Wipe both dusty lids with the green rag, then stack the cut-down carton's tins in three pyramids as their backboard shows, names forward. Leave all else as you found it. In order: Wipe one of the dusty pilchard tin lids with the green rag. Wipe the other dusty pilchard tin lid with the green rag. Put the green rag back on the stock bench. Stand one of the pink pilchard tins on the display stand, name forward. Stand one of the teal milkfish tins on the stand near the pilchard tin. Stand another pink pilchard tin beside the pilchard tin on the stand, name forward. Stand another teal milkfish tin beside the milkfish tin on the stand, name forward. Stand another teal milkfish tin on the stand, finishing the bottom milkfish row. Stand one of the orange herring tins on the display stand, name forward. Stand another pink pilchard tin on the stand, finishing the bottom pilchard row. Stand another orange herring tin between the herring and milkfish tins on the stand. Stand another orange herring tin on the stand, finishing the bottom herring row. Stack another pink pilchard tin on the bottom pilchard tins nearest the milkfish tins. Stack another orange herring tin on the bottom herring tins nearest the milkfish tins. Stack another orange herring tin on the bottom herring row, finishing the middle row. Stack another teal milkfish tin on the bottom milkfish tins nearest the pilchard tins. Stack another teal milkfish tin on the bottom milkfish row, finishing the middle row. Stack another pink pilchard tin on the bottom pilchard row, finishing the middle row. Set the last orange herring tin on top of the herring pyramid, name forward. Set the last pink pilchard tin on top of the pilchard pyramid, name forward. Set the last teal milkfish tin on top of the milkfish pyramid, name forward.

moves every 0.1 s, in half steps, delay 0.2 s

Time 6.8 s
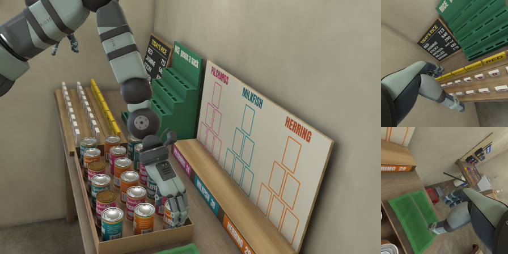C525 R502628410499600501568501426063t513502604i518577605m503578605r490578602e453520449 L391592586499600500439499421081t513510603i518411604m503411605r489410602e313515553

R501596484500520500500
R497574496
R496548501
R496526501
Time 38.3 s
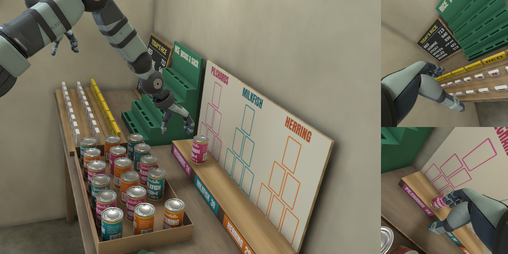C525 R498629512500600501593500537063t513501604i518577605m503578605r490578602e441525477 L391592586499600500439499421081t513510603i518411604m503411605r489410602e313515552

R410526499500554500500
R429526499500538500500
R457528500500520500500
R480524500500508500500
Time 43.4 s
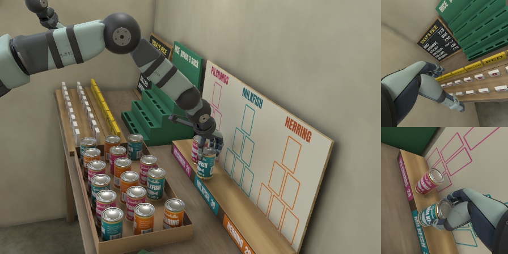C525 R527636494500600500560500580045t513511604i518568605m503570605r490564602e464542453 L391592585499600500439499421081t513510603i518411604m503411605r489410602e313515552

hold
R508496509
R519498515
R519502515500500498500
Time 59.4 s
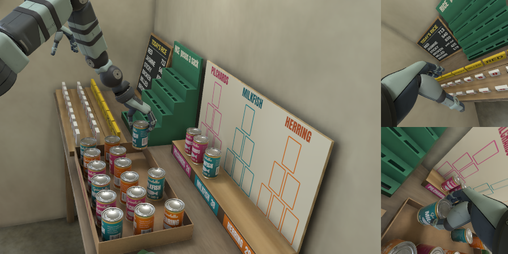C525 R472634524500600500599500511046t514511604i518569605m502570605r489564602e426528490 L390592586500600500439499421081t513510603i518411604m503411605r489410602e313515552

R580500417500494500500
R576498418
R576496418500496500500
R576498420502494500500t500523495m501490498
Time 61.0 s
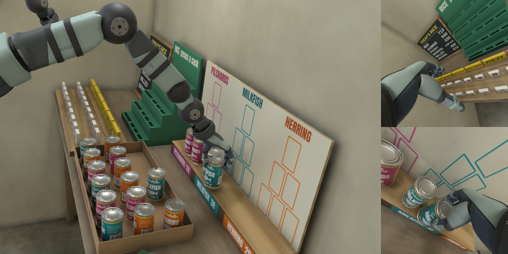C525 R533637481500600500597500522046t513511604i518569605m503570605r489564602e461537456 L391593586499600500439499421081t513510603i518411604m503411605r489410602e313515552

R498496500
hold
R498496500
R507494507
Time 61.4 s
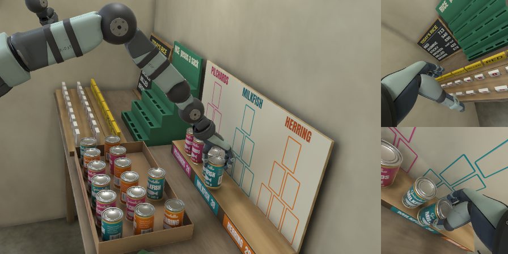C525 R533637481500600500597500522046t513511604i518569605m503570605r489564602e461538457 L391592585499600500439499421081t513510603i518411604m503411605r489410602e313515552

R517494513
R519500513
R516506509
R509510504500498498500
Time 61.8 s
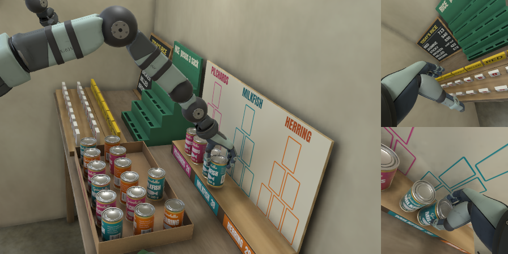C525 R536636483500600500597500522046t513511604i518569605m503570605r489564602e461540457 L391592585499600500439499421081t513510603i518411604m503411605r489410602e313515552

R500510502
R496504499
R496500499
hold
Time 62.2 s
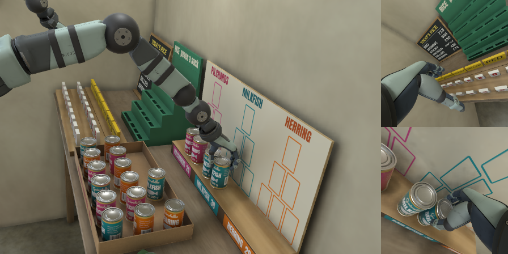C525 R538639484500600500597500523046t513511604i518569605m503570605r489564602e462543458 L391592585499600500439499421081t513510603i518411604m503411605r489410602e313515552

hold
Rt500518497i499490499m501493499
R498498498t500506500i500497500m500498500
Rt500499500i500501500m500501500r500501500
hold
Ri500501500m500501500r500502500
Rt500500499i500501500m500501500r500502500
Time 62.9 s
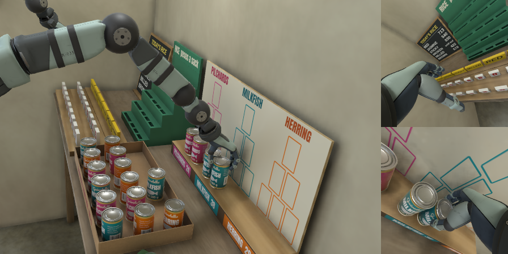C525 R538639484500600500597500523047t513510605i518569605m503570605r489564602e462543458 L391592586499600500439499421081t513510603i518411604m503411605r489410602e313515552

Rt500498500i500503500m500503500r500504500
Rt500492500i500506500m500506500r500509500
Rt500491500i500507500m500507500r500511500
R496496501t500495500i500504500m501504500
Rm501501500
Rt500501500
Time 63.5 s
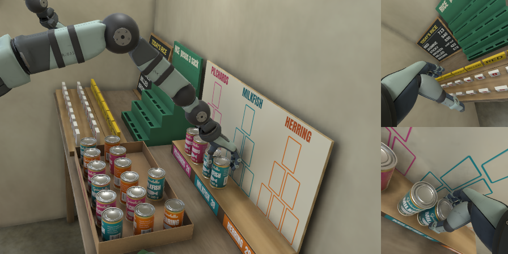C525 R538639484500600500597500523061t513502604i518576605m503576605r489573602e462544458 L391592585499600500439499421081t513510603i518411604m503411605r489410602e313515552

R496498499
hold
R498486498
R498466498
R487448494
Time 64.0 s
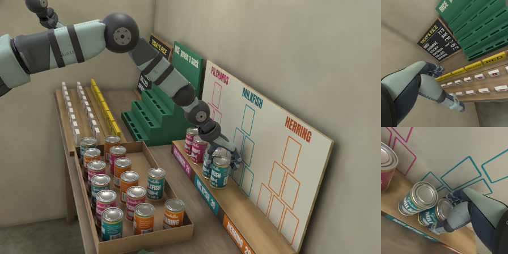C525 R537639484500600500597500523064t513501604i518577605m503578605r489577602e462543458 L391592585499600500439499421081t513510603i518411604m503411605r489410602e313515552

R469438488
R443448480500492500500
R417476473498476502500
R399504475498460502500
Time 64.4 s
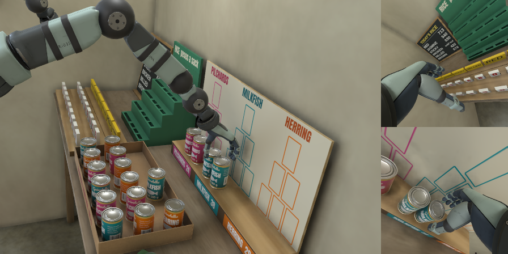C525 R534628482501600500597499524064t513501604i518577605m503578605r489577602e460535456 L391592586499600500439499421081t513510603i518411604m503411605r489410602e313515552

R395518482500448502500
R396526489500444502500
R397530493500442502500
R401528495500446500500
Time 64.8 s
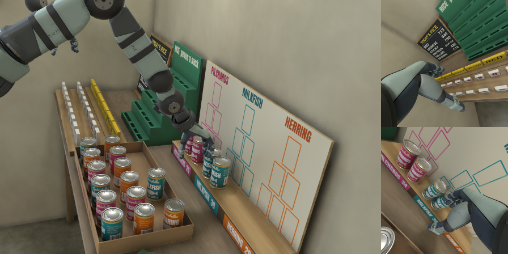C525 R513629478500600500585500552064t513501604i518577605m503578605r489577602e455524449 L391592585499600500439499421081t513510603i518411604m503411605r489410602e313515552

R409526495500454500500
R428526498500468500500
R455528499500484502500
R477522498500494502500
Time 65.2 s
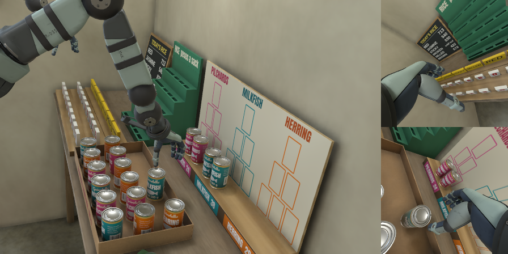C525 R494635477500600500561500579064t513501604i518577605m503578605r489577602e456523444 L391592585499600500439499421081t513510603i518411604m503411605r489410602e313515552

R490512500
R496504499
hold
hold
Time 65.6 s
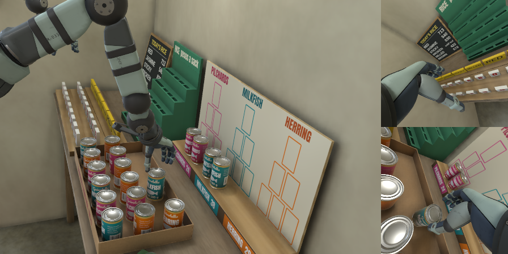C525 R489639477499600500558501582064t513501604i518577605m503578605r489577602e458526444 L391592586499600500439499421081t513510603i518411604m503411605r489410602e313515552

hold
hold
R498512498500498498500t500505500i500497500m500497500r500496500
R499526496t500507500i500496500m500495500r500494500
R499534496i500496500m500495500
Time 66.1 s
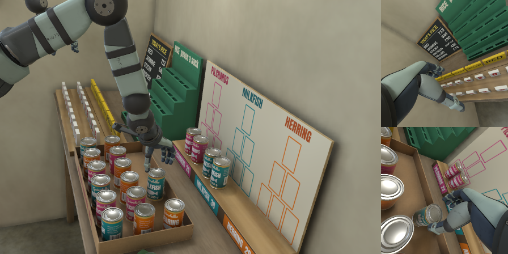C525 R489639477499600500558501582064t513501604i518577605m503578605r489577602e458526444 L391592585499600500439499421081t513510603i518411604m503411605r489410602e313515552

R498536498t500506500i500496500m500495500r500495500
R498534500t500505500i500495500m500495500r500495500
R498528498t500505500i500495500m500495500r500495500
R498516498t499500500i500495500m500501500r500495500
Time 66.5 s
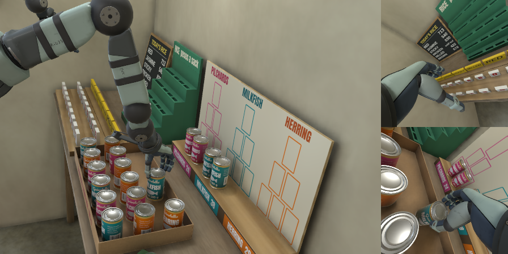C525 R490646477500600500557500582052t513508604i518573605m504572605r489571602e461532444 L391592585499600500439499421081t513510603i518411604m503411605r489410602e313515552

Rt500505500i500498500m500499500r500497500
R498500498t501514499i499494500m500496499
Rt502523497i499489499m500493499
Rt502523496i499487499m500492499
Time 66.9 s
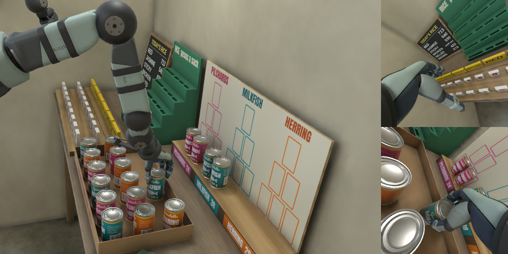C525 R490650477500600500557500582048t513509604i518570605m503571605r489565602e463535444 L391592586499600500439499421081t513510603i518411604m503411605r489410602e313515552

Rt501523495i500486498m500491498
R498496500m500490498r500499500
R498478500
R500454498i499486498
